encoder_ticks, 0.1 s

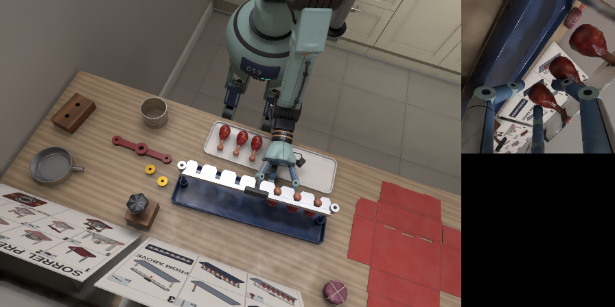R joints -17 42 126 12 -68 -8, 571 141 75, 95 11 -30, 29 12 95, 51, tips 0 -33 146, 29 17 146, -29 17 146. Torso joints 280. Base. Camera 908 41 910, -46 -5 -89, -27 96 9
1853,2523,3482,2180,1274,1956,51,0,-33,146,29,17,146,-29,17,146,280,0,0,2048

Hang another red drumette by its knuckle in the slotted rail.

1852,2520,3488,2182,1276,1957,52,0,-34,147,29,17,147,-30,17,146,280,0,0,2048
